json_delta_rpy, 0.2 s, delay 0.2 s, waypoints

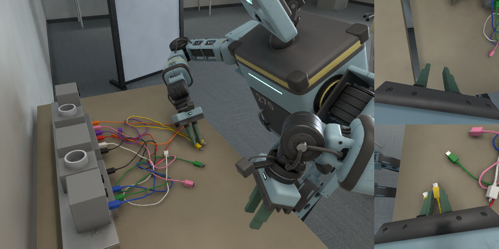R 332 -152 27, -10 58 -81, 99 17 0, 16. L 445 353 196, 27 -11 -96, -34 -94 1, 32. Base. Camera 739 675 680, -34 -77 -53, -91 41 0

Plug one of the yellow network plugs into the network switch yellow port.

{"right": {"position": {"x": 12.9, "y": 2.3, "z": -7.1}, "rotation": {"roll": -1.1, "pitch": -0.5, "yaw": -0.1}, "grip": 0.21}, "left": {"position": {"x": 1.1, "y": -0.7, "z": -0.3}}, "base": {"forward": 0.0, "left": -0.2, "turn_left": 0.0}}
